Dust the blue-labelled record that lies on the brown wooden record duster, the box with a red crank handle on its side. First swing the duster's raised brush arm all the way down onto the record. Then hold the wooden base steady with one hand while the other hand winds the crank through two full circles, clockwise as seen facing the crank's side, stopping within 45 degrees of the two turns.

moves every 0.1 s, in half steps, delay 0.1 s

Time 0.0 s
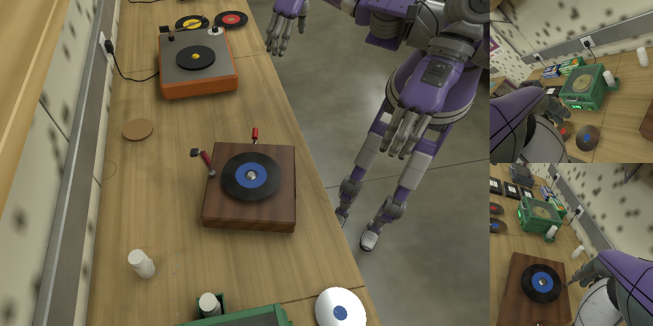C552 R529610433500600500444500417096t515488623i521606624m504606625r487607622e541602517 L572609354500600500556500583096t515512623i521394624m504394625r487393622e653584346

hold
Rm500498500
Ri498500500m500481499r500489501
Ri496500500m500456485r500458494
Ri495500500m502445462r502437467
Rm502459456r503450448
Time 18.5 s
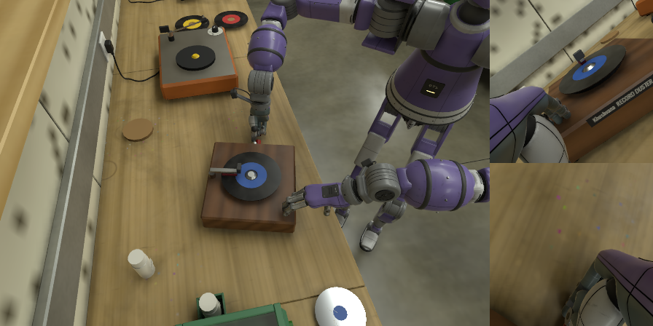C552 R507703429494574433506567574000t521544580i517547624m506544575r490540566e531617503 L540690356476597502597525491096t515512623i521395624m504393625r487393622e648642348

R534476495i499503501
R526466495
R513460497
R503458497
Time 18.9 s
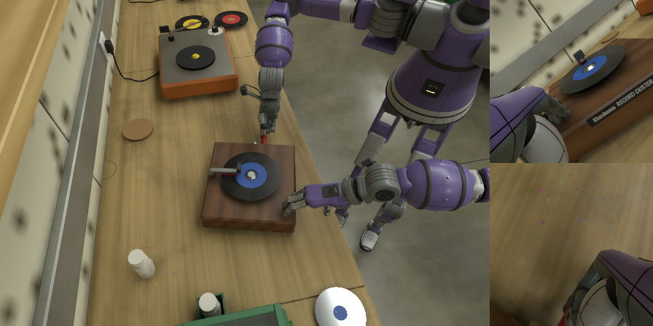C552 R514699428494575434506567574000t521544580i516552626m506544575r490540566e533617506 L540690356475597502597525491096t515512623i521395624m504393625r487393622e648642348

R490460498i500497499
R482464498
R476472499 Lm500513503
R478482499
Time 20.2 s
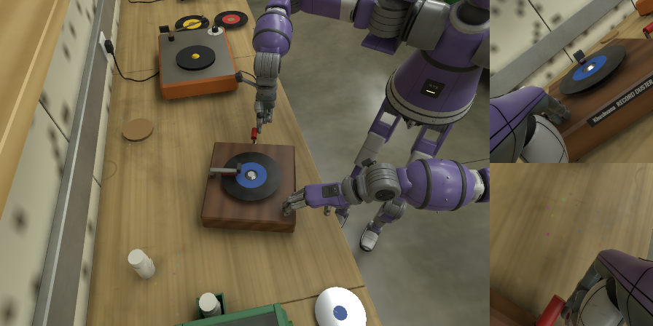C552 R510688429494574433506567574000t521544580i518543623m506544575r490540566e535615509 L540690356476597502597524491096t515512623i521395624m504394626r487393622e648642348

R518448532 L517432497m500505500
R512434529i500503501 L523422497m500492499
R510432522 L528428494m499489498
R505434515 L530436492m499490498e527462477
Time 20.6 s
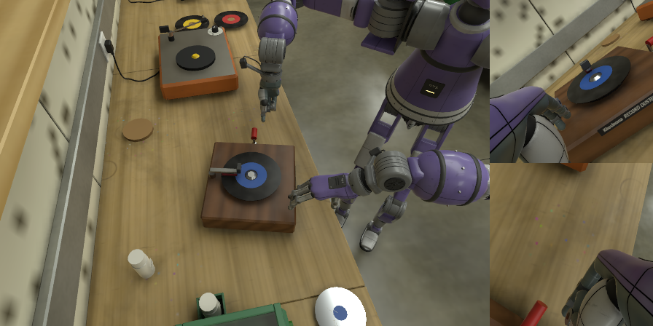C552 R514676436494574433506567574000t521544580i517548624m506544575r490540566e541614518 L544676356479598501597521491096t515512623i521395624m505401627r487393622e652634343

R504446509 L530450494
R503462505 L523468497
R502478502 L515480497
R500490500
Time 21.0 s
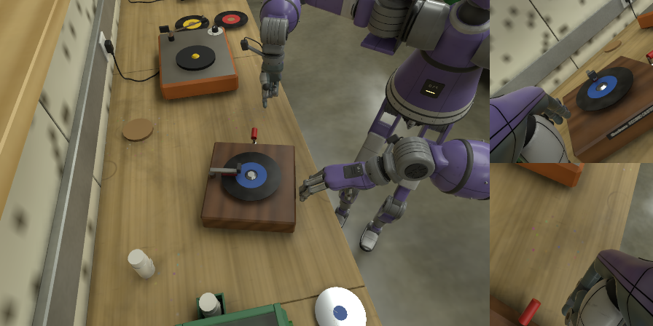C552 R515667438494574433506567574000t521544580i518548625m506544575r490540566e542614519 L549667355479598501597521492096t515512623i521395624m504394625r487393622e656630341

hold
hold
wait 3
R502502500
hold
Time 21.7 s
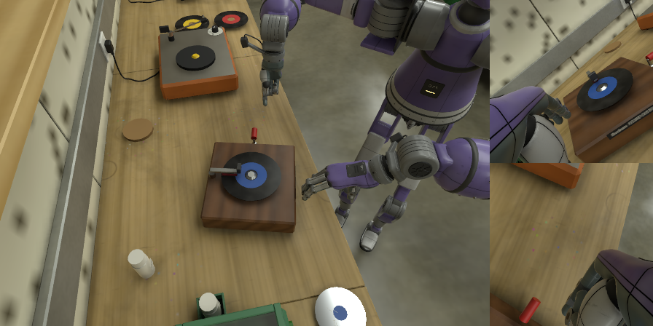C552 R515665438494574433506567574000t521544580i518548625m506544575r490540566e543614519 L550666354479598502597521491096t515512623i521395624m504394625r487393622e657630340

hold
R500500500
hold
hold
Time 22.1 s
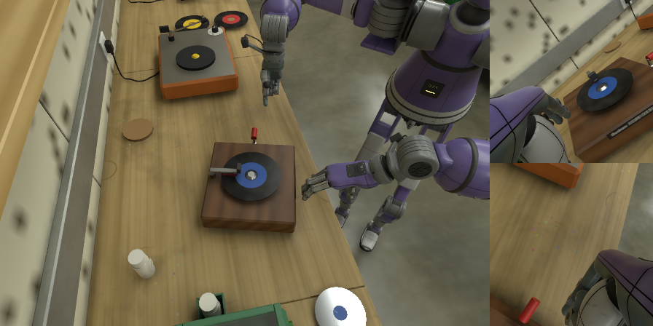C552 R515666438494574433506567574000t521544580i518548625m506544575r490540566e543614519 L550666354479598502597521491096t515512623i521395624m504394625r487393622e657630340

hold
hold
hold
hold
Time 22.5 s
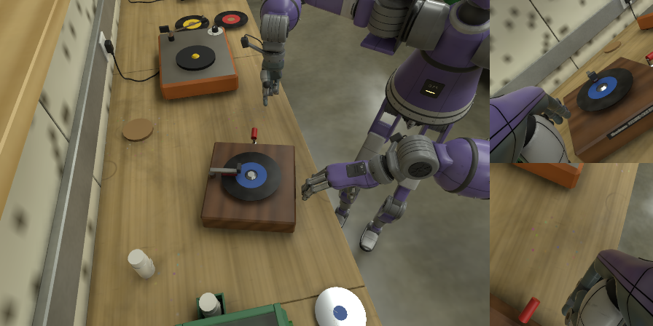C552 R515666438494574433506567574000t521544580i518548625m506544575r490540566e543614519 L550666354479598502597521491096t515512623i521395624m504394625r487393622e657630340

done
